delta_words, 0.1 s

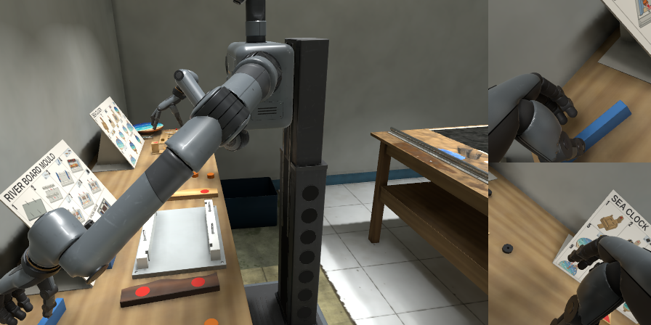R -344 394 1493, 0 100 0, -99 0 -15, 96, tips 17 -13 122, 29 106 123, 6 107 125, -18 107 121. L -423 511 537, -1 100 1, 99 1 -12, 30, tips 17 -23 123, 26 -70 124, 6 -70 124, -15 -71 121. Base. Camera 590, -1 36 93, 100 2 0

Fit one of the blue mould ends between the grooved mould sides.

R right 0 L down 5 tipaway 0 open 1t500500500i500500500m500500500r500500500 B500500500
